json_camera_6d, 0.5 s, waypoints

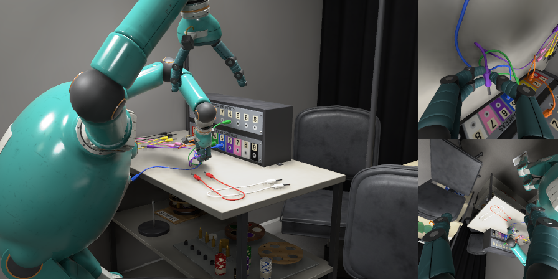R -3 -126 956, 16 84 52, -96 1 28, 126, tips 0 -75 146, 12 74 147, -12 74 147. L -33 58 1692, -9 64 76, -40 -72 56, 6, tips 0 10 144, 12 -12 146, -12 -12 146. Base. Camera 490, 0 -97 -23
{"right": {"position": [-0.003, -0.126, 0.956], "rotation": [-0.228, 0.542, -0.809, -0.961, 0.011, 0.278], "gripper": 0.126, "thumb": [0.000, -0.075, 0.146], "index": [0.012, 0.074, 0.147], "middle": [-0.012, 0.074, 0.147]}, "left": {"position": [-0.033, 0.058, 1.692], "rotation": [-0.911, 0.257, -0.323, -0.403, -0.725, 0.559], "gripper": 0.006, "thumb": [0.000, 0.010, 0.144], "index": [0.012, -0.012, 0.146], "middle": [-0.012, -0.012, 0.146]}, "base": [0.000, 0.000, 0.000]}

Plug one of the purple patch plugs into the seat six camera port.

{"right": {"position": [-0.003, -0.126, 0.956], "rotation": [-0.228, 0.541, -0.809, -0.960, 0.011, 0.278], "gripper": 0.126, "thumb": [0.000, -0.075, 0.146], "index": [0.012, 0.074, 0.147], "middle": [-0.012, 0.074, 0.147]}, "left": {"position": [-0.015, 0.052, 1.715], "rotation": [-0.910, 0.257, -0.325, -0.404, -0.724, 0.559], "gripper": 0.000, "thumb": [0.000, -0.018, 0.127], "index": [0.012, 0.010, 0.134], "middle": [-0.012, 0.012, 0.134]}, "base": [0.000, 0.000, 0.000]}
